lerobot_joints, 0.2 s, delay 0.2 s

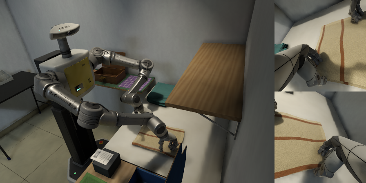R joints 79 29 -97 70 92 -38 2, 739 -52 39, -12 -16 -98, 57 80 -21, 50, tips 13 18 134, 25 85 135, 7 84 136, -12 84 131. L joints 64 39 -91 119 44 -94 139, 536 96 39, -15 -13 -98, -75 -63 20, 49, tips 13 -18 134, 25 -84 135, 6 -83 135, -11 -85 131. Torso joints 726. Base. Camera 1002 -753 904, -44 74 -52, 88 46 -10
{"right_j1.pos": 78.9, "right_j2.pos": 29.2, "right_j3.pos": -97.0, "right_j4.pos": 69.7, "right_j5.pos": 91.9, "right_j6.pos": -37.7, "right_j7.pos": 1.8, "right_grip.pos": 49, "right_thumb_x.pos": 13.2, "right_thumb_y.pos": 17.8, "right_thumb_z.pos": 134.3, "right_index_x.pos": 25.0, "right_index_y.pos": 84.9, "right_index_z.pos": 135.4, "right_middle_x.pos": 6.9, "right_middle_y.pos": 83.9, "right_middle_z.pos": 135.8, "right_ring_x.pos": -11.5, "right_ring_y.pos": 84.4, "right_ring_z.pos": 131.2, "left_j1.pos": 63.5, "left_j2.pos": 39.5, "left_j3.pos": -91.0, "left_j4.pos": 118.9, "left_j5.pos": 43.8, "left_j6.pos": -94.0, "left_j7.pos": 138.5, "left_grip.pos": 48, "left_thumb_x.pos": 13.2, "left_thumb_y.pos": -17.7, "left_thumb_z.pos": 133.8, "left_index_x.pos": 24.9, "left_index_y.pos": -83.6, "left_index_z.pos": 134.9, "left_middle_x.pos": 6.5, "left_middle_y.pos": -83.2, "left_middle_z.pos": 135.4, "left_ring_x.pos": -11.2, "left_ring_y.pos": -84.5, "left_ring_z.pos": 131.2, "t1.pos": 726.0, "forward.pos": 0.0, "left.pos": 0.0, "turn_left.pos": 0.0}

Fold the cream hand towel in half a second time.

{"right_j1.pos": 81.1, "right_j2.pos": 31.9, "right_j3.pos": -100.6, "right_j4.pos": 76.4, "right_j5.pos": 87.0, "right_j6.pos": -35.5, "right_j7.pos": 12.5, "right_grip.pos": 48, "right_thumb_x.pos": 13.0, "right_thumb_y.pos": 17.6, "right_thumb_z.pos": 134.3, "right_index_x.pos": 25.0, "right_index_y.pos": 83.7, "right_index_z.pos": 135.4, "right_middle_x.pos": 6.8, "right_middle_y.pos": 83.9, "right_middle_z.pos": 134.9, "right_ring_x.pos": -10.9, "right_ring_y.pos": 84.0, "right_ring_z.pos": 131.5, "left_j1.pos": 64.3, "left_j2.pos": 40.8, "left_j3.pos": -91.0, "left_j4.pos": 120.5, "left_j5.pos": 43.8, "left_j6.pos": -93.2, "left_j7.pos": 135.6, "left_grip.pos": 48, "left_thumb_x.pos": 13.0, "left_thumb_y.pos": -17.7, "left_thumb_z.pos": 133.8, "left_index_x.pos": 24.9, "left_index_y.pos": -83.7, "left_index_z.pos": 134.9, "left_middle_x.pos": 6.5, "left_middle_y.pos": -83.8, "left_middle_z.pos": 135.6, "left_ring_x.pos": -11.2, "left_ring_y.pos": -84.6, "left_ring_z.pos": 131.2, "t1.pos": 727.8, "forward.pos": -0.2, "left.pos": 0.0, "turn_left.pos": 0.0}
